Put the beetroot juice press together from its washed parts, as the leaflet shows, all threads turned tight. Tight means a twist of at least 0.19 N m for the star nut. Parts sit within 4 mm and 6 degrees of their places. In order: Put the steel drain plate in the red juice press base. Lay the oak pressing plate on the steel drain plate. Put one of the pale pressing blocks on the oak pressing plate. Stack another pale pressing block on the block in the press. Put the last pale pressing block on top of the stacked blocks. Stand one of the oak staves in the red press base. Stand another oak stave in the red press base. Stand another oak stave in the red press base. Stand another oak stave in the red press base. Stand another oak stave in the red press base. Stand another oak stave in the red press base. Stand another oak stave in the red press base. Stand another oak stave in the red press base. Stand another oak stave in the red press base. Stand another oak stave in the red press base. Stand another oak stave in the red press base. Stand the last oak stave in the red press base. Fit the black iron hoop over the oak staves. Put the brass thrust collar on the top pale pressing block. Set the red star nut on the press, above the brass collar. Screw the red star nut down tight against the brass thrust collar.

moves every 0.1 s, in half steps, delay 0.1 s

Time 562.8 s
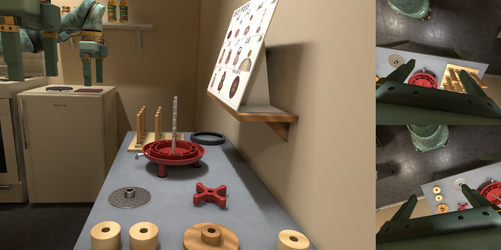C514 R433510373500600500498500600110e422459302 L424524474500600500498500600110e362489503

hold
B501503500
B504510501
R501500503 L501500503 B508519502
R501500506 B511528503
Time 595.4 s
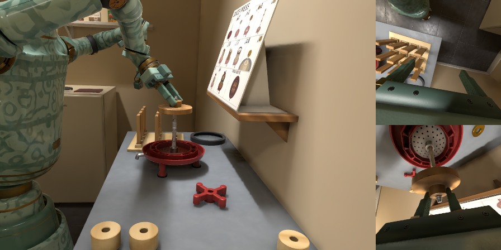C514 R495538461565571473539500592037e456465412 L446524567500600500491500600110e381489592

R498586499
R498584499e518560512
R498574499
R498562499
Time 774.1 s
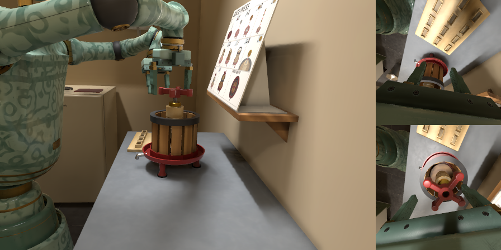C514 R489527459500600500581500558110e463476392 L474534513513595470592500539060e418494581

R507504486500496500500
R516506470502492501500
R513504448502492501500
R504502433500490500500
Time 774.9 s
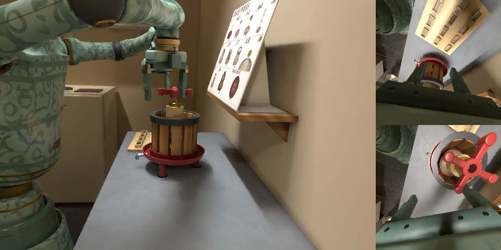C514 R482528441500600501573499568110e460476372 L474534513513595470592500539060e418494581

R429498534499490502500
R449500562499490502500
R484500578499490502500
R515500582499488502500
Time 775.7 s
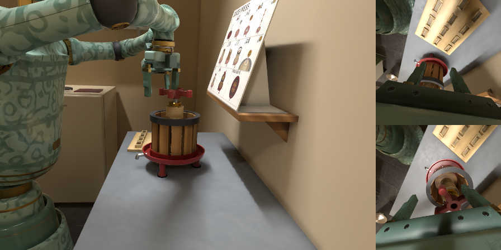C514 R487528461499600500561501579109e463475393 L474534513513595470592500539060e418494581

R565500440501490498500
R537500416501490498500e497506436
R500500411501490498500
R464500421501490498500
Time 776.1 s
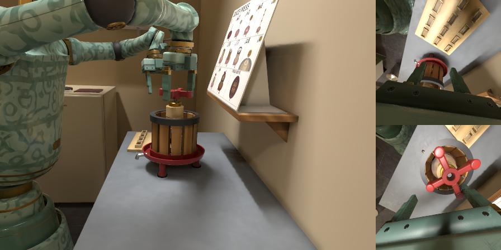C514 R495529445499600501554500584110e462476380 L474534513513595470592500539060e418495581

R437498446498490499500
R422498476497492501500
R421500514499492502500
R431500545499490502500
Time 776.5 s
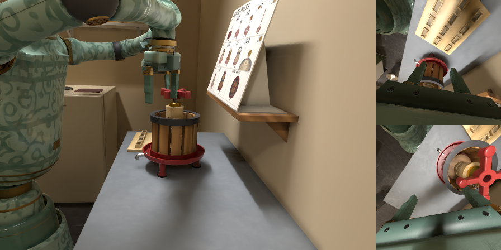C514 R480529439500600501548499588110e459475370 L474534513513595470592500539060e418494581

R460500570499488502500
R493500582500488500500
R530500578500490500500
R561502560502490501500
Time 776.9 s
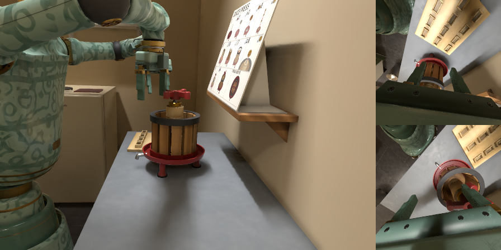C514 R478529455500600499541501591109e462474386 L474534513513595470592500539060e418494581

R582502529502488501500
R589502497501488498500
R580500460501490498500
R558500431501490498500
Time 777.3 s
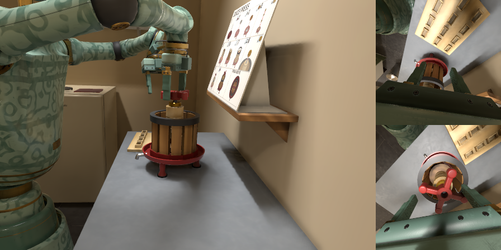C514 R496529456499600500533501594110e463475392 L474534513513595470592500539060e418494581

R526500414501490498500
R490500414501490498500
R456500429499490497500
R430498453498490499500
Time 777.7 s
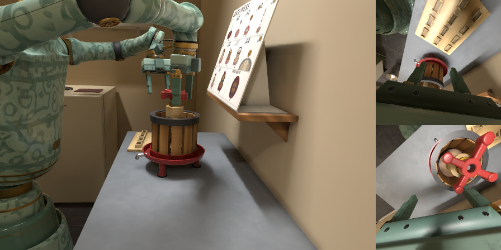C514 R495530438500600501525499597110e460475375 L474534513513595470592500539060e418494581

R420498490499490502500e490504462
R421500524499490502500
R443500556499490502500
R468500577499490502500
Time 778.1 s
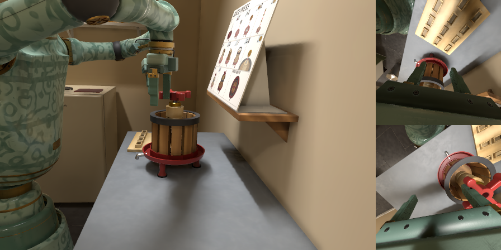C514 R481530442500600500517500598109e460475373 L474534513513595470592500539060e418495581

R505500583499490502500
R540500577502488501500
R569502551502488501500
R585502524500488500500
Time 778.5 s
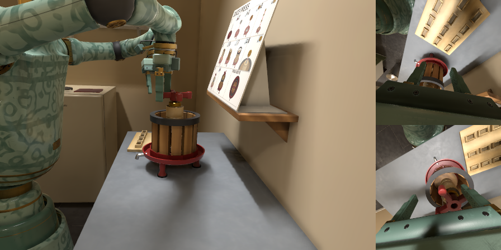C514 R488530457499600500509501600109e462475390 L474534513513595470592500539060e418495581

R587502486501490498500
R576502452501490498500
R551500424501490498500
R517498413501490498500
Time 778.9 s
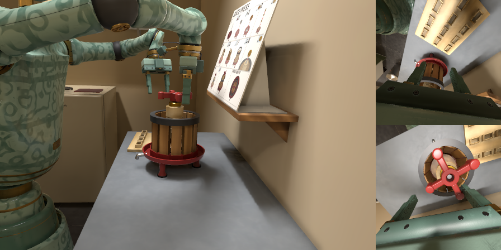C514 R504531449499600500501500600110e463476390 L474534513513595470592500539060e418495581

R480498419499490497500
R447498435499490497500
R427498465500490500500
R418500500500490500500
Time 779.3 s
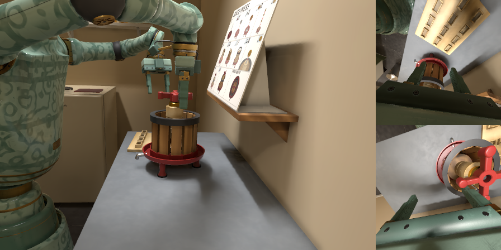C514 R494531436500600501493499600110e459474373 L474534513513595470592500539060e418495581

R428500539499490502500
R448500566499490502500
R481500581499490502500
R515500585499488502500
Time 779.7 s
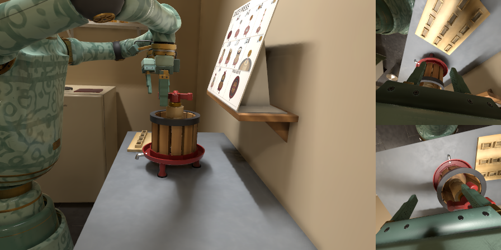C514 R484531448500600500485500599109e461473380 L474534513513595470592500539060e418495581

R542500567502488501500
R553502543502490501500
R551500517501490498500
R540500501501490498500
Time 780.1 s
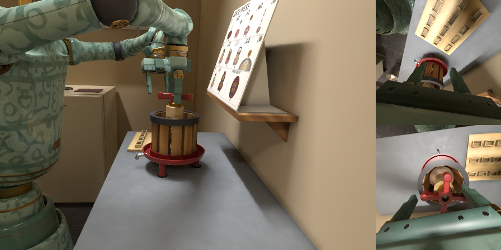C514 R494531458499600499477500597109e462474394 L474534513513595470592500539060e418495581

R524500497501494498500
hold
hold
hold
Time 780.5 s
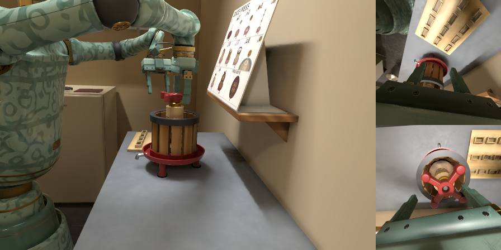C514 R497531458500600500474500597110e463475395 L474534513513595470592500539060e418495581

R491500506500500500480
R481500514501500498460
R476500518501500498460
R479498513500500500478
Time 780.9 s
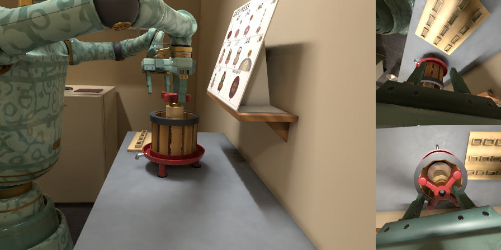C514 R494532461500600500474500597061e463475396 L474534513513595470592500539060e418495581

R487498506500500500460
R494498501500500500460
R498500499500500500490
R498500499500500500490
R498500499500514500490
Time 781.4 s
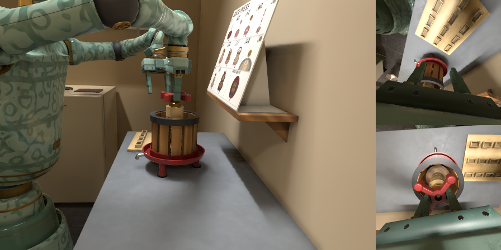C514 R493532462500600500474500597037e462475396 L474534513513595470592500539060e418495581

R498500499500536500500
R498500499500554500500e504512498
R498500499500564500500
R498500499500566500500
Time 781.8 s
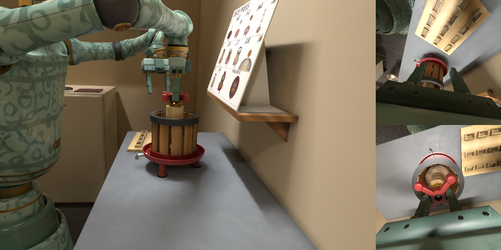C514 R493532462500600500505500600037e463476396 L474534513513595470592500539060e418494581

R498500499500560500500
R498500499499552502500
R498500499499542502500
R498500499499534502500
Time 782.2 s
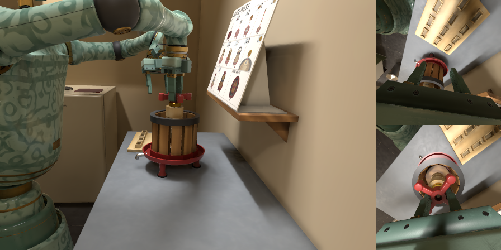C514 R493532462501600500546499589037e463477396 L474534513513595470592500539060e418494581

R498500499499526502500
R498498499499516502500
R498498499499508502500
hold
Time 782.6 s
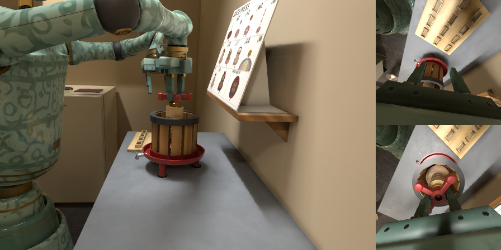C514 R493532462501600500559499580036e463477396 L474534513513595470592500539060e418494581

hold
R498498499499502502518
hold
hold
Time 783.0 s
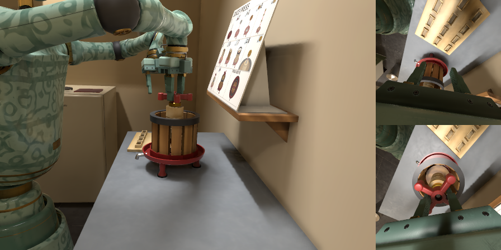C514 R493532462500600500560500580054e463477396 L474534513513595470592500539060e418494581

hold
R500492500
R498478499
R496464492
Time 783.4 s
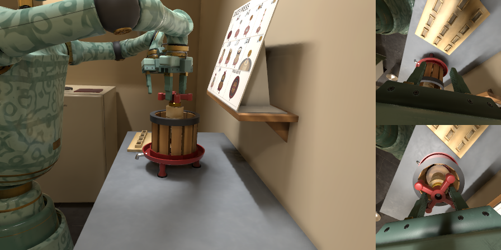C514 R493530462500600500560500580054e463476396 L474534513513595470592500539060e418494581

R491452482
R478448461500500500503
R464456435
R457462421
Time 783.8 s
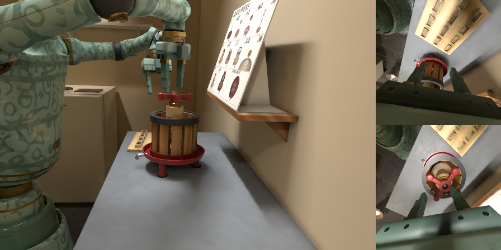C514 R488519453500600500560500580057e460469387 L474534513513595470592500539060e418494581

R455466419500500500500
R462472434
R475480454
R486488474499500502503
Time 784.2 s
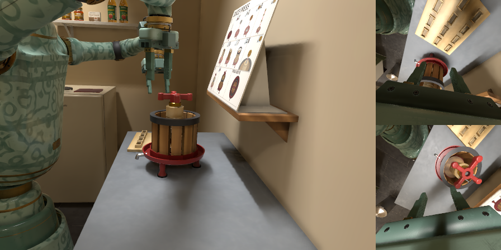C514 R481513439501600501560499580057e456466371 L474534513513595470592500539060e418494581

hold
hold
hold
hold
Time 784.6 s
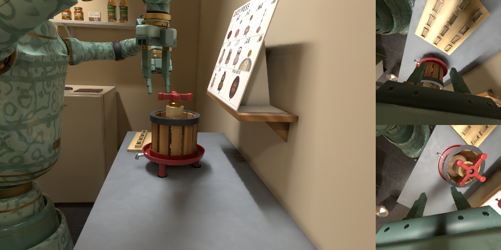C514 R480513438500600500560500580060e455466370 L474534513513595470592500539060e418494581

hold
hold
hold
hold
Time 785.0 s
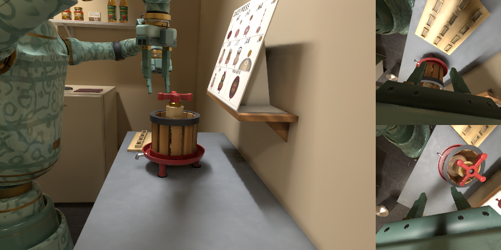C514 R480513438500600500560500580060e455466370 L474534513513595470592500539060e418494581

hold
hold
hold
hold
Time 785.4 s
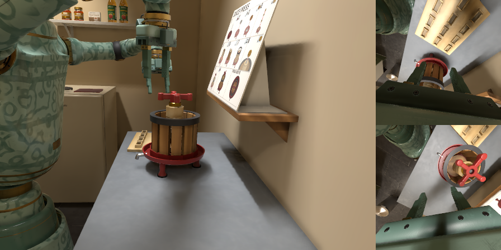C514 R480513438500600500560500580060e455466370 L474534513513595470592500539060e418494581

done
